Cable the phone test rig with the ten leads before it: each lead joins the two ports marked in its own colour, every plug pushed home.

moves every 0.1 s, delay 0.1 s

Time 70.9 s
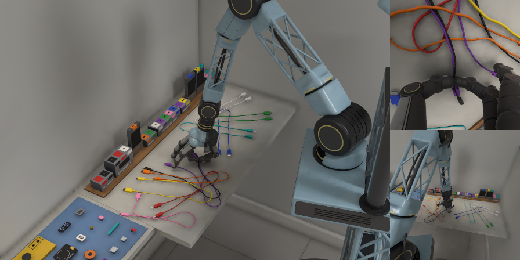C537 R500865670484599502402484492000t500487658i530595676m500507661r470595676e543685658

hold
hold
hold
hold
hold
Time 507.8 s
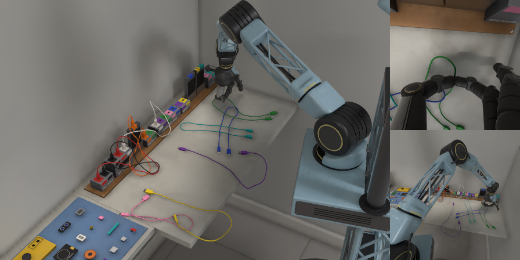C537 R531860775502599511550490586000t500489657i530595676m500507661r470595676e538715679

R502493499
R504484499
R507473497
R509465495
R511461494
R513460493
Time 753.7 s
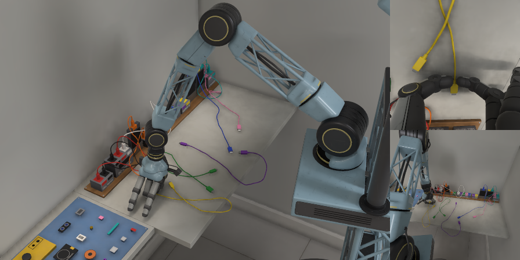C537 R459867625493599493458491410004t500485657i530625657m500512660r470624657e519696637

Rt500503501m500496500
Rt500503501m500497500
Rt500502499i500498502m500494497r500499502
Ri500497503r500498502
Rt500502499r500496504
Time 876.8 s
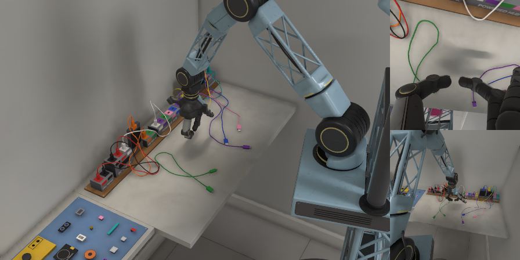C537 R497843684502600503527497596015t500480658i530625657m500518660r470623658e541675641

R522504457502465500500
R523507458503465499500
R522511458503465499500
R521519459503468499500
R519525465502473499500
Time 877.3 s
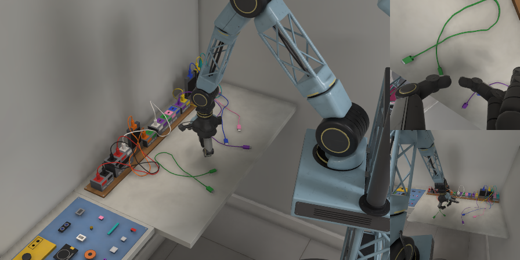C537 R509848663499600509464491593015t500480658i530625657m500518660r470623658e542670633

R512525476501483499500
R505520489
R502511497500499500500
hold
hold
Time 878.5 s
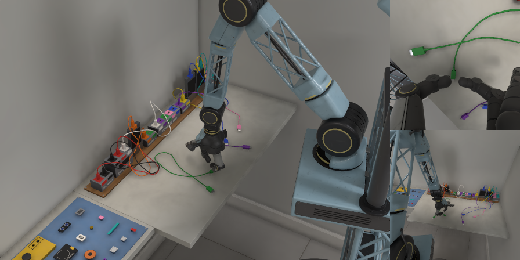C537 R512857656498599510450490586015t500480658i530625657m500518660r470623658e535675631

R494514498500502500500
R494514498500502500500
R496513499
R498512499
R500510500
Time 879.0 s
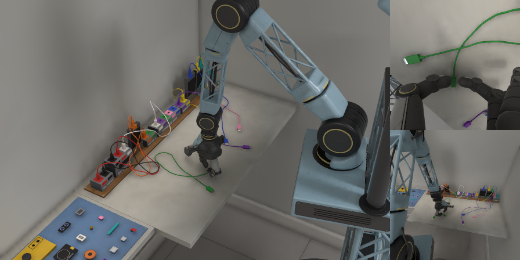C537 R510864655498600510453491588015t500480658i530625657m500518660r470623658e529681631

R500507500
R500505500
R500505500
R500504500
R500503500
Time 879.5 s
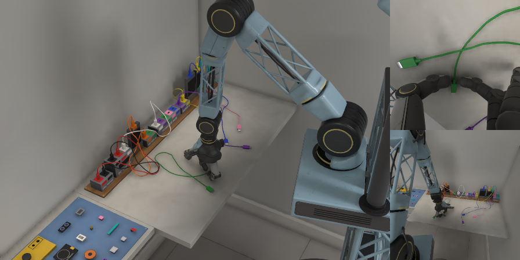C537 R510867655498600510453491588014t500481657i530625657m500518660r470623658e527684631

hold
hold
Rt500499502
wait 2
Rt500499503
R500501501t500500502m500499500r500502498
Rt500504501m500495500
hold
Rm500495500r500502498
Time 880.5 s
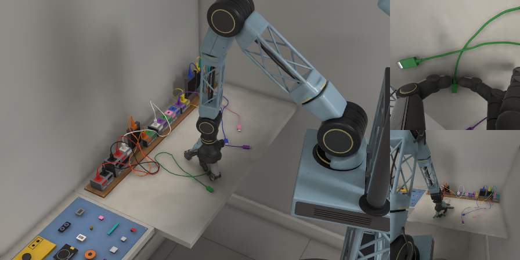C537 R510867655498600510453491588009t500483657i530625657m500515660r470622659e527684632

Rt500503501m500495500
Rt500503501m500495500
Rt500503501m500495500
Rt500503501
Rt500502499i500499501m500495497
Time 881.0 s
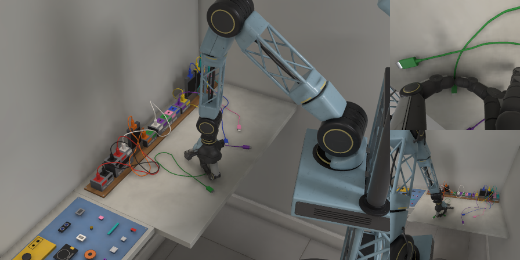C537 R510867655498600510453491588000t500487657i530625657m500509660r470622660e527684632

Rt500509494i500496504m500483488r500499500
Rt500516488i500493506m500473478r500496503
Rt500519486i500491507m500469475r500493505
Ri500491507r500494504
Rt500519487i500494505r500497502
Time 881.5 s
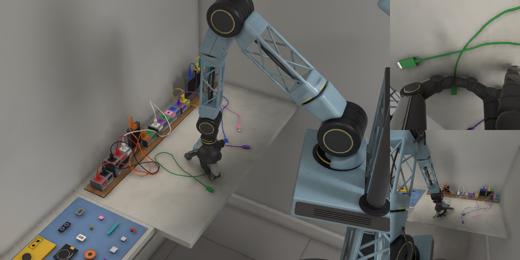C537 R510867655498600510453491588000t500488657i530614666m500508659r470611668e526684632

Ri500497502m500468475r500499500
Rt500520486
Ri500498501
R500499500i500497502r500503498
R500496500i500496502m500468474
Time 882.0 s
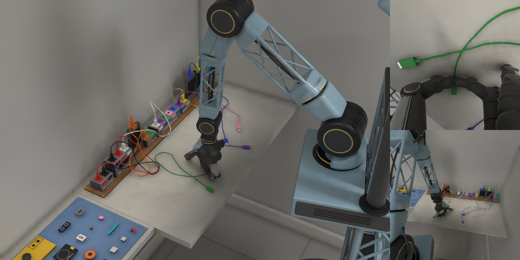C537 R510867655498599510453490588000t500488657i530608670m500508660r470604673e526684631

R500492500t500520487i500496502m500469476
R500490500t500517489i500495503m500473480r500502499
R500487500t500514492i500492504m500478485r500499500
R500484500t500511493m500482488r500501499
R501480501i500497501m500482489r500502499
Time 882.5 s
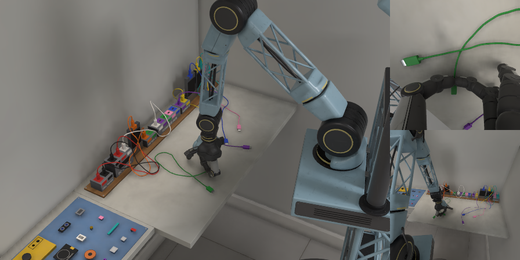C537 R509862655498599510453490588000t500488658i530599675m500508661r470603673e531679630

R501479500i500498501r500499500
R500480500
R500484500t500511493r500499500
R500491500r500497501
R500497500
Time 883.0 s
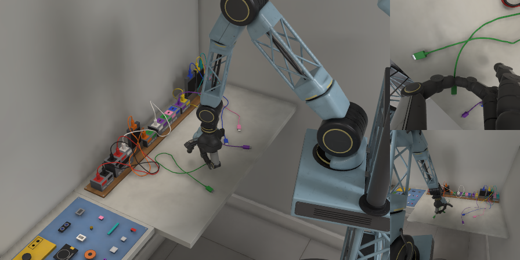C537 R510853655498599510453490588000t500488658i530596676m500508661r470602673e538672628

Ri500500499r500496502
Rr500496502
hold
Ri500499500r500497501
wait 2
R497489505501502502500
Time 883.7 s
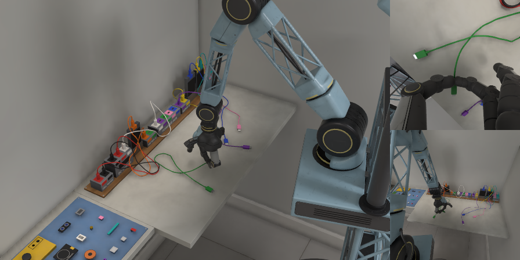C537 R510852655498600510453491588000t500488658i530594676m500508661r470595676e538672628

R493478511502504505500
R486470523505510514500
R479470534507516523500
R475474540508518529500t500512492m500481487e519490508
R476480541507518531500t500515490m500476483e510499515
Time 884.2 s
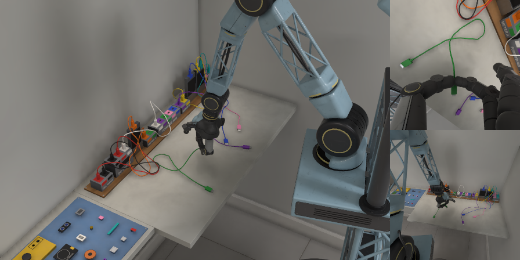C537 R500839668473594521477472593000t500488658i530594676m500508661r470595676e548664628

R476485539506516531500t500517489m500473480e503508524
R477489537506515531500t500519487m500471477e497516532
R477491538505513531500t500521485m500468474e493524540
R476494537504511532500t500522484m500466472
R476496537503508532500
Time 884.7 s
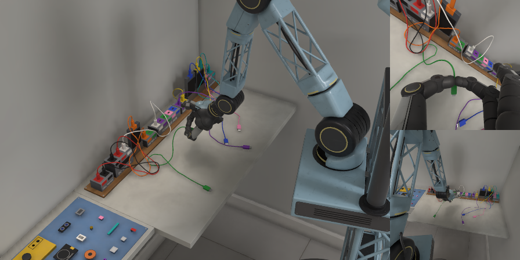C537 R487832689436566540520463591000t500488658i530594676m500508661r470595676e547672645

R476499537502506531500
R475501537501504531500
R475504537501502530500
R475506537501500529500
R474508537500498528500e492564544
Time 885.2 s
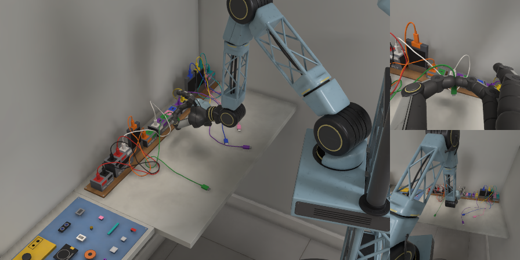C537 R473832708415526546541478588000t500488659i530594676m500508661r470595676e543698672

R472512538500497526500e489566536
R469518538500496523500e491568533
R473520532500496517500e494560526
R481519522
R489513510500499503500
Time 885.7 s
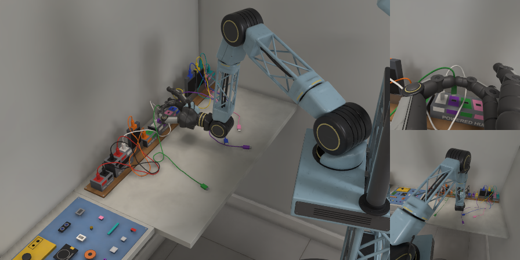C537 R459839725409497541541493591000t500488659i530594676m500508661r470595676e540726686

hold
Rt500521484m500467473r500499500
Rt500518487i500496502m500472478r500496502
Rt500515490i500493503m500476483r500492503
Rt500512493m500481488r500494502
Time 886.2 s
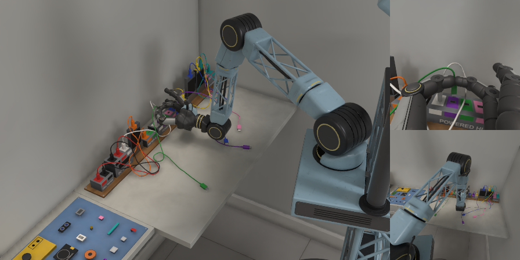C537 R458841725409496541541493591000t500488659i530591677m500508661r470591678e539728686

Ri500499500r500499500
Ri500503499r500504499
hold
Ri500504499r500504499
hold
R500501499
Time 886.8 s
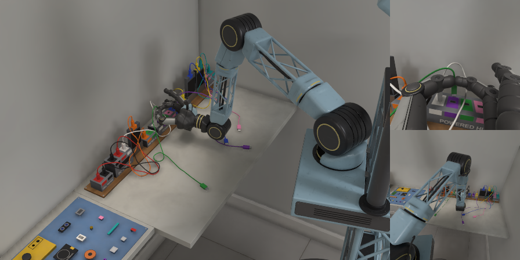C537 R458841725409496541541493591000t500488659i530594677m500508662r470594677e539728686

R501504499500500499500
R502507498
R502507498500500499500
R501507499
R500505500
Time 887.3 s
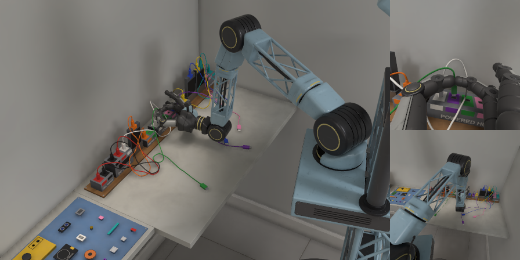C537 R459844725409497541541493591000t500488659i530594677m500508662r470594677e539730686

R498505501
R497503502
R497503501
R498502501
R499502501
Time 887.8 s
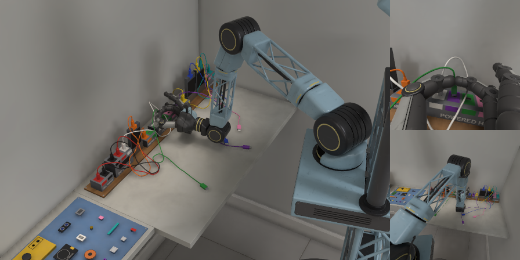C537 R458846725409497541541493591000t500488659i530594677m500508662r470594677e538732687

R499502501
R500502500
Rt500513491i500501499m500480486r500500499
R500502500t500515490m500476483
R500502500t500517488m500473480r500501499
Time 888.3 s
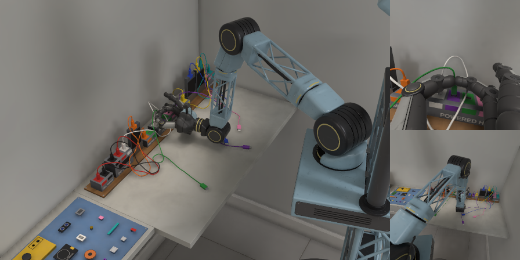C537 R458846725409497541541493591000t500488659i530594676m500508662r470593677e538733687

Rt500519486m500471477
Rt500521485m500468474
Rt500522483m500466471
hold
Rt500522483
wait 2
R503501500t500520485i500498501m500469475r500499501
R506501501500499499500t500517488i500496502m500473480r500496502
R505500502500494500500t500513491i500493503m500478485r500493503
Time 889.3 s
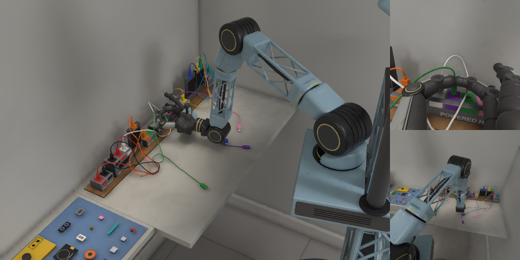C537 R458847725409498540541493591000t500489659i530594676m500508662r470594676e539733687

R503499502500488500500t500510493i500491503m500483489r500491503
R502500502500484500500t500507495m500488493
R503500502500484499500t500506496i500499500m500490494r500499500
R503500501500490499500t500505497i500505498m500491495r500505498
Ri500509497m500492496r500509497
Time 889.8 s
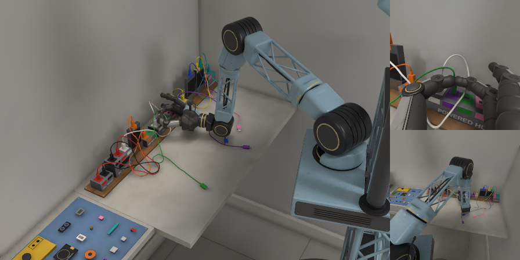C537 R459846726402498520520493598000t500488660i530586679m500507662r470586679e541734690

R501500499500499500500t500504497i500512495m500494496r500512495
Ri500514494r500513494
Ri500513494r500512494
Ri500510495r500510495
Ri500507496m500494497r500508495
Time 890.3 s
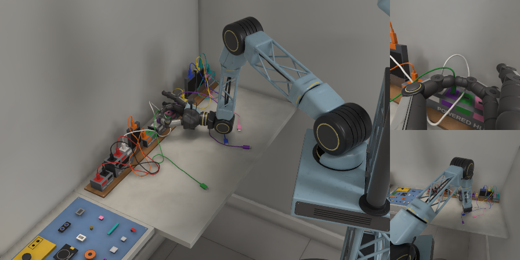C537 R459846726402498518518493598000t500488660i530605672m500508662r470604672e541734690

Ri500506496r500506496
Rm500495497r500505497
Rt500504497i500504497r500504498
Ri500504497m500494496r500504498
Rt500507495i500501499m500489493r500501500
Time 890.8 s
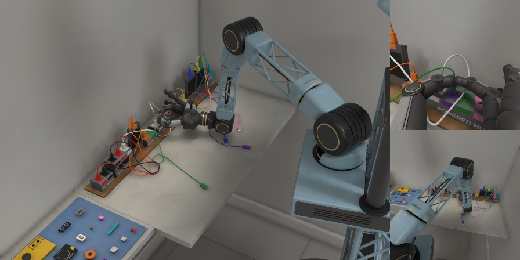C537 R459846726402498518518493598000t500488660i530612667m500508662r470613666e541734690

Rt500511493i500496503m500484489r500497502
R500499500t500512492i500492505m500481488
R500497500i500492505r500496502
R500494500i500492505r500494504
R501491499i500492505m500481487r500492505
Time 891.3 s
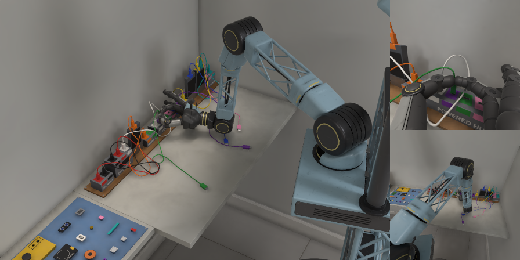C537 R459846726402498518518493598000t500488660i530606671m500507662r470609669e542733690

R501489499i500492504r500492505
R500489500i500495502
Ri500497501
R500498500i500497501r500498501
hold
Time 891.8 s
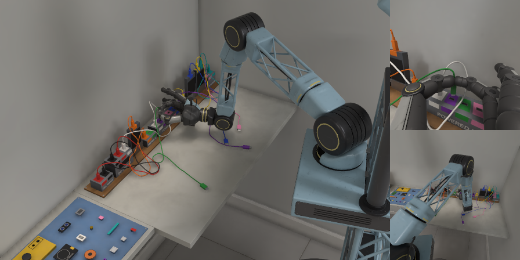C537 R459842726402498518518493598000t500488660i530597675m500507662r470601674e542730689

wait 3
Rr500498500
hold
Rr500498501
Rr500496502
R501499499
R505494495
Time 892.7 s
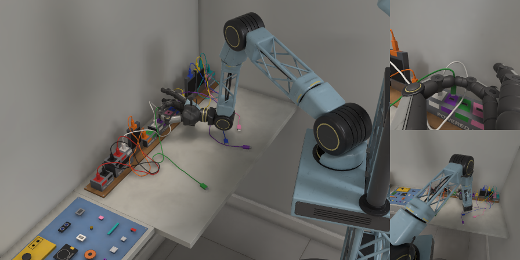C537 R459842726402498518518493598000t500488660i530595676m500507662r470596676e542730689

R510487489500501500500
R508480477501507500500e496475487
R500477466503513499500e492471481
R483484460504519499500t500514490m500478484e495482488
R472496463504521499500t500516488m500475481e498502499
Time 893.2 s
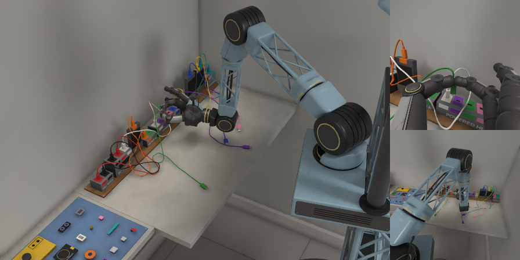C537 R461833715405498531531490595000t500488660i530595676m500507662r470594677e541719684

R467514475503517499500t500518487m500472479e489523502
R469525486502511500500t500520485m500470475e481533499
R478523495501506501500t500522483m500467472
R489517500t500523482m500466470
R496507502
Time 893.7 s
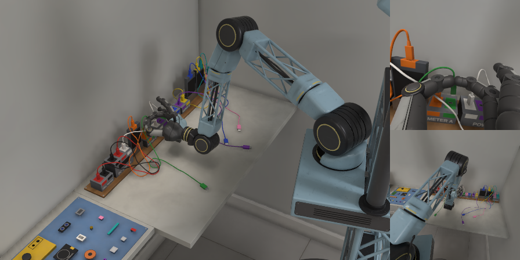C537 R448841707414497552552486584000t500488659i530595676m500507662r470594677e535731684

Rt500521484m500468474
Rt500523483m500466471
hold
Rt500523482
Rm500465470
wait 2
R501503499
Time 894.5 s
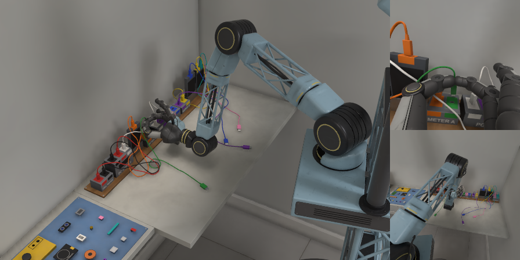C537 R447842707414497551551486585000t500489660i530595676m500507662r470594677e535732684

R502506498
R503508497501501499500
R502507497t500520485i500498501m500469475r500498500
R501506499t500517488i500493503m500473480r500495502
R499504501t500514490i500492503m500478484r500494502
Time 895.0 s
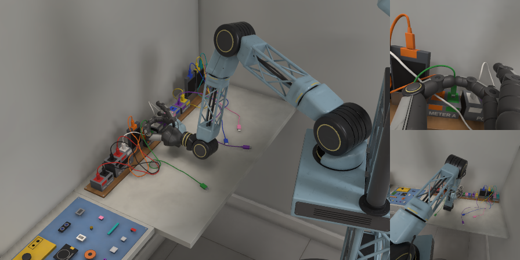C537 R448846706415497552552485584000t500489660i530593677m500507662r470592677e534735684

R498503502t500512492i500497501m500481487r500497501
R497503501i500502499r500501500
R497503502i500504498r500504499
R498503502t500513491i500504499m500479486r500504498
Rt500515489i500503499m500476482r500503499
